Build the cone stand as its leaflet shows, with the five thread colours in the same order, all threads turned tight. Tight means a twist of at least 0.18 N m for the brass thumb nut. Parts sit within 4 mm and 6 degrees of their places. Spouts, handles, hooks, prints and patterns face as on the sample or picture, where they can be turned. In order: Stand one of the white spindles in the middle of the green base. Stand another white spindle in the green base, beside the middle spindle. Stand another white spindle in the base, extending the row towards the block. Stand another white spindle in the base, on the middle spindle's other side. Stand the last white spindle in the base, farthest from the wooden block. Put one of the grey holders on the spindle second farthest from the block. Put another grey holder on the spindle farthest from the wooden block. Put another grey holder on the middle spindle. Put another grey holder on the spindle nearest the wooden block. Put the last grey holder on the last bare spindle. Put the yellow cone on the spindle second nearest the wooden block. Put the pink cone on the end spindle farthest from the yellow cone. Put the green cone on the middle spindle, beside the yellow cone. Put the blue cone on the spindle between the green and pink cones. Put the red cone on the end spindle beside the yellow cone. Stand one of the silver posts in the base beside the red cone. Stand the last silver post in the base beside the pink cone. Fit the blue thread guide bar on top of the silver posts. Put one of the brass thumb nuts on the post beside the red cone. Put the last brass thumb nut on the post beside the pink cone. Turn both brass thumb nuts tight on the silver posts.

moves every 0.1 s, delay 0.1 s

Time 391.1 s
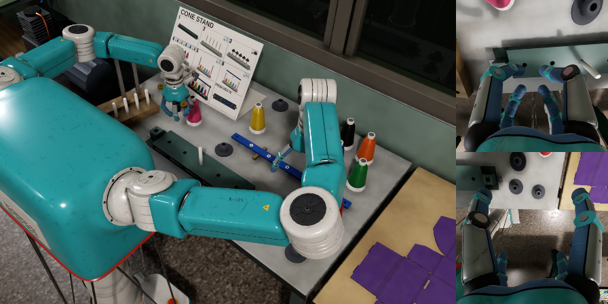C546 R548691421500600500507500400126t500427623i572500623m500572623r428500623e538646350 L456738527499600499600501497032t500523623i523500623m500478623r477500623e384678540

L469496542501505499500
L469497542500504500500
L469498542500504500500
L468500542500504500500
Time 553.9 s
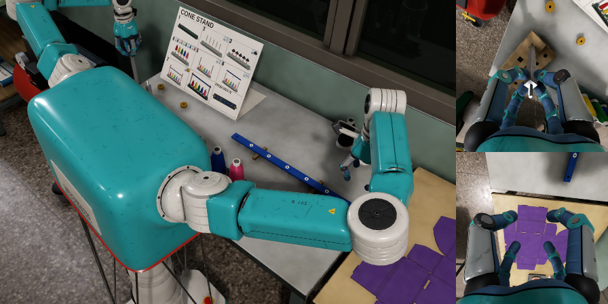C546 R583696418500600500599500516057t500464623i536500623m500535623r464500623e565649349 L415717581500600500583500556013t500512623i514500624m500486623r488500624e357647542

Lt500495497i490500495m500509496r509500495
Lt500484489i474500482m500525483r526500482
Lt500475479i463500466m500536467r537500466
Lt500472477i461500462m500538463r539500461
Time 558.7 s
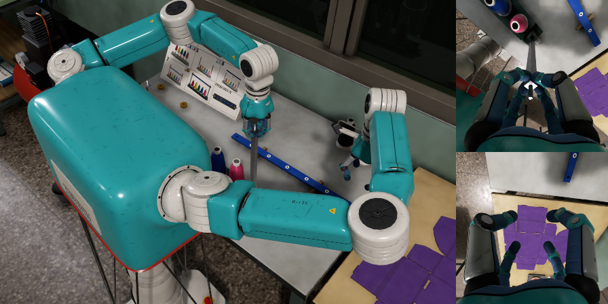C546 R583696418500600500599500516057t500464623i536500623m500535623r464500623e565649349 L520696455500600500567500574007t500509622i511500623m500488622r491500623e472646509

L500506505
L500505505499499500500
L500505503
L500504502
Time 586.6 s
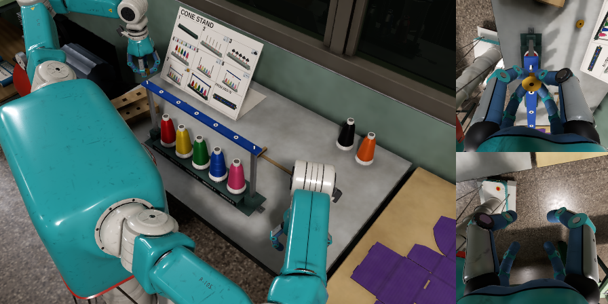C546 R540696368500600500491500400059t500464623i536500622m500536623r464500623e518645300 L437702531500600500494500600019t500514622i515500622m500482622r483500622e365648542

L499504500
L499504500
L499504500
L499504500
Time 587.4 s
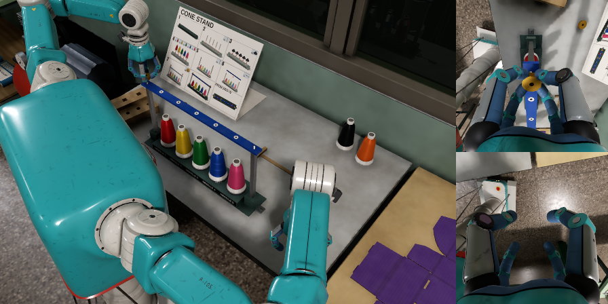C546 R540696368500600500491500400059t500464623i536500622m500536623r464500623e518645300 L437707531500600500494500600019t500514622i515500622m500482622r483500622e365649543

L499499500
L499498500
hold
hold
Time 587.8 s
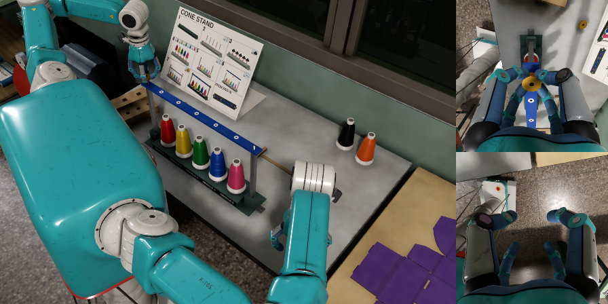C546 R540696368500600500491500400059t500464623i536500622m500536623r464500623e518645300 L437707531500600500494500600019t500514622i515500622m500482622r483500622e365649543

hold
hold
hold
L500497500
L500495499
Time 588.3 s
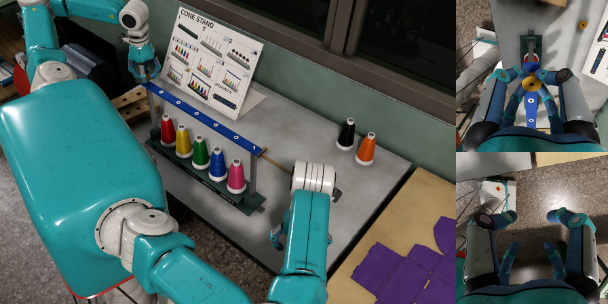C546 R540696368500600500491500400059t500464623i536500622m500536623r464500623e518645300 L437707531500600500494500600019t500514622i515500622m500482622r483500622e365649543

hold
L500500499
L500503499
L500504499
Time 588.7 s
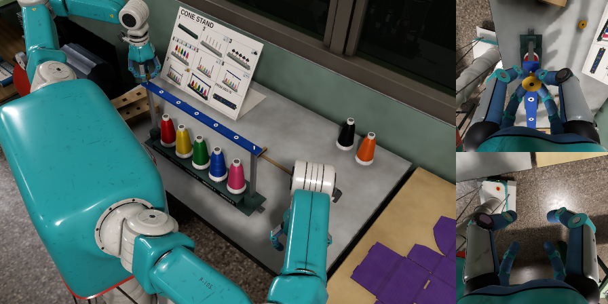C546 R540696368500600500491500400059t500464623i536500622m500536623r464500623e518645300 L437707531500600500494500600019t500514622i515500622m500482622r483500622e365649543

L500504500
L499504500
L499504500
L499504500
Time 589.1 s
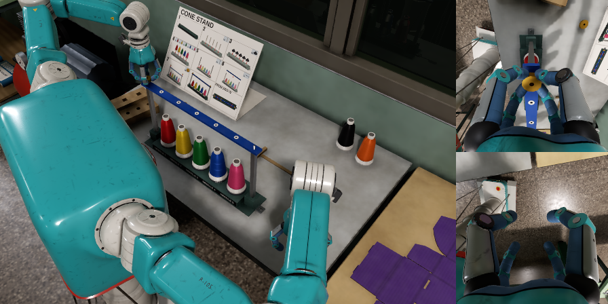C546 R540696368500600500491500400059t500464623i536500622m500536623r464500623e518645300 L437710531500600500494500600019t500514622i515500622m500482622r483500622e365650543

L500504500
L500498500
L499498500
hold
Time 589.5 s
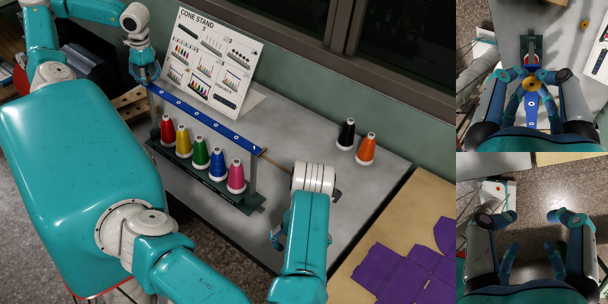C546 R540696368500600500491500400059t500464623i536500622m500536623r464500623e518645300 L437710531500600500494500600019t500514622i515500622m500482622r483500622e365650543

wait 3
L500499500t500483490i476499485m499524486r523499486
L500500500t500498499i497500499m500503499r503500499
Lt500501500i501500500m500499500r499500500
L500499499t500502500i502500500m500498500r498500500
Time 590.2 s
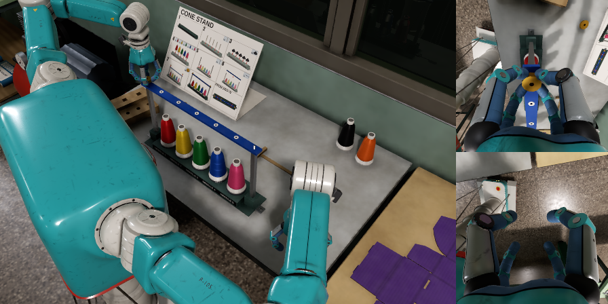C546 R540696368500600500491500400059t500464623i536500622m500536623r464500623e518645300 L437709531500600500494500600023t500516623i517500623m500480622r481500622e365650543

Lt500503500i503500500m500497500r497500500
L500497500t500508500i508500500m500493500r493500500
L500485500t500512500i512500500m500490500r489500500
L500474503i510500500m500493500r493500500
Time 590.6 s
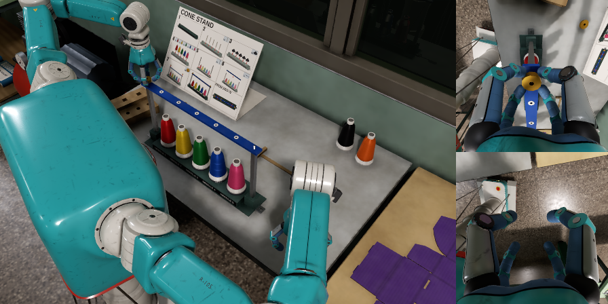C546 R540696368500600500491500400059t500464623i536500622m500536623r464500623e518645300 L437707531500600500494500600036t500524623i524500623m500474622r475500622e365649543

L505474513500503500500m500496501r496500501
L510481525500506501500
L515495534500509501500
L517508539500513500500
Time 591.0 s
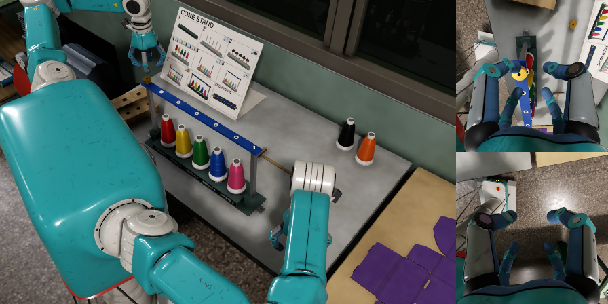C546 R540696368500600500491500400059t500464623i536500622m500536623r464500623e518645300 L441700541500600500503500600046t500530623i530500623m500470623r471500623e369650544

L516522537500515500500
L515533532500516500500
L514540528501516500500
L512542525501516499500
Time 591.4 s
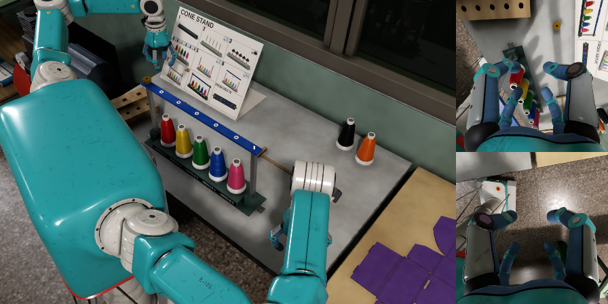C546 R540696368500600500491500400059t500464623i536500622m500536623r464500623e518645300 L448713555499600499526501597046t500530623i530500623m500470623r471500623e376658548

L511544523501516499500
L510544521501516500500
L510545520501516500500
L510545519501516500500e519521502
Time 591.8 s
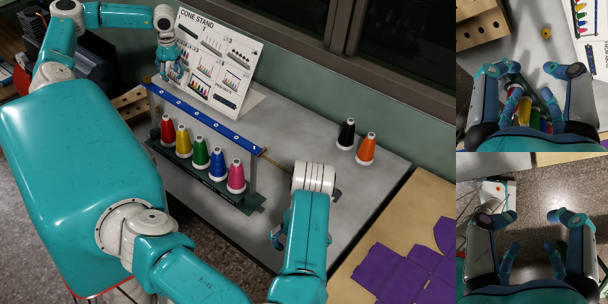C546 R540696368500600500491500400059t500464623i536500622m500536623r464500623e518645300 L453734565500600500549500587046t500530623i530500623m500470623r471500623e383668549

L509545519500516500500
L509542519500515499500
L507537517501510499500
L505529513501505500500
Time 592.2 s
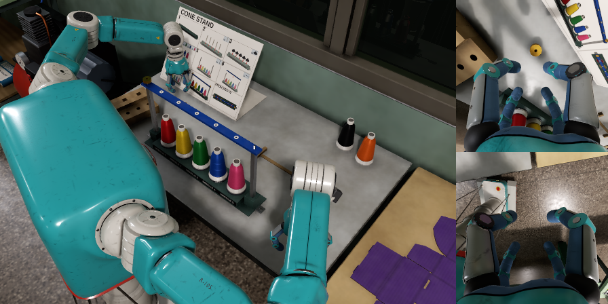C546 R540696368500600500491500400059t500464623i536500622m500536623r464500623e518646300 L457753574500600500566500576046t500530623i530500623m500470623r471500623e392678549

L503515506
hold
L499498500
hold
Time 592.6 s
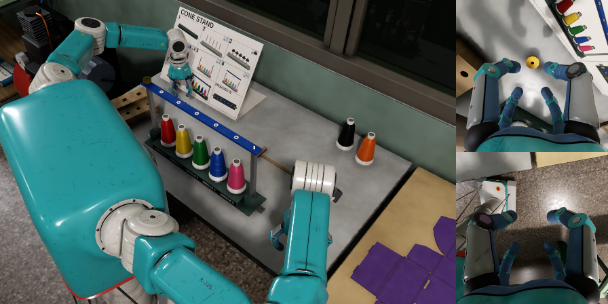C546 R540696368500600500491500400059t500464623i536500622m500536623r464500623e518646300 L458757575500600500567500574046t500530623i530500623m500470623r471500623e394680549

L499499500
hold
L500506500t500496501i496500501m500505500r505500500
L501520500
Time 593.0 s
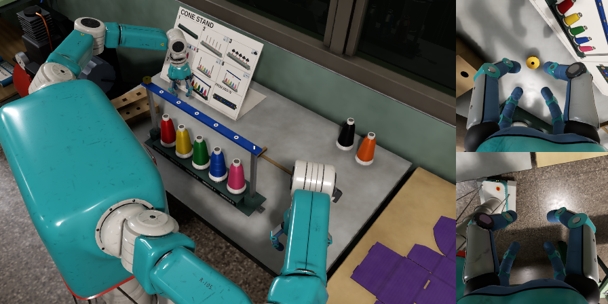C546 R540696368500600500491500400059t500464623i536500622m500536623r464500623e518646300 L458758575500600500567500575045t500529623i529500623m500471623r471500623e394681549

L501529499t500496500i496500500m500506500r505500500
L500528500t500494500i494500500m500506500r505500500
L499522500t500494500i494500500m500506500r505500500
L499516499t500495500i495500500m500506500r505500500
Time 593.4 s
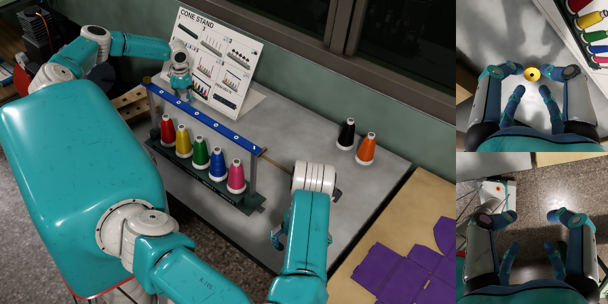C546 R540696368500600500491500400059t500464623i536500622m500536623r464500623e518646300 L458770575500600500567500575031t500522623i523500624m500478623r478500623e398688547

L500510500t500494500i494500500m500506500r505500500
Lt500495500i494500500m500506500r503500500
L499500500t500499500i494500500m500501500r499500500
Lt500498499i498500499m500503498r502500499
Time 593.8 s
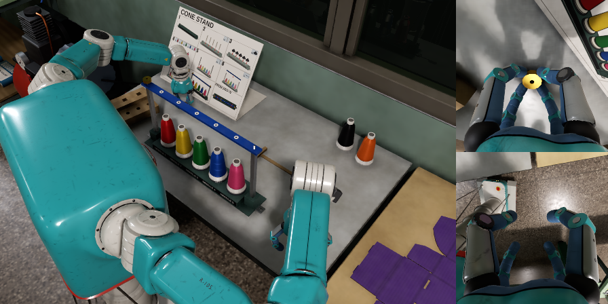C546 R540696368500600500491500400059t500464623i536500622m500536623r464500623e518646300 L458773575500600500567500574024t500519624i519500624m500481624r480500624e398689547

Lt500486493i482500490m500520489r519500490
Lt500477486i471500480m500532479r531500480
L500499500t500477486i470500479m500532478r531500479
L500495499t500477485i470500479m500532477r531500479
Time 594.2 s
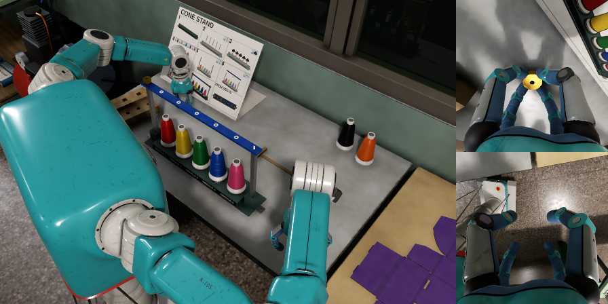C546 R540696368500600500491500400059t500464623i536500622m500536623r464500623e518646300 L458773575500600500567500575020t500517623i516500622m500483623r483500622e398690547

L501489497t500477485i469500478m500533476
L504481492500501500500t500476485m500534476r532500478
L509475482i468500477m500534475r532500477
L514470473500502500500t500475484i468500476m500535474r533500476
